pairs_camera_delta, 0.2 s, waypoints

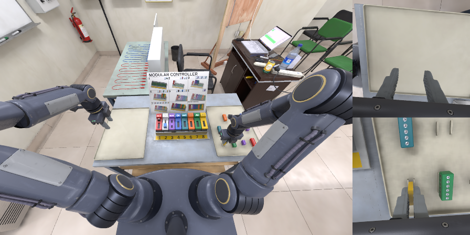R 301 149 726, 0 58 82, 100 -4 3, 7. L -374 32 652, 0 58 81, -3 -81 58, 42. Base. Head -2 54. Camera 729, 0 -58 -81

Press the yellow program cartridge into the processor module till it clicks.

R: position x=-3 y=-29 z=-40 rotation rx=-0.1 ry=+0.0 rz=+0.0 grip=-7 | L: position x=+0 y=+0 z=+0
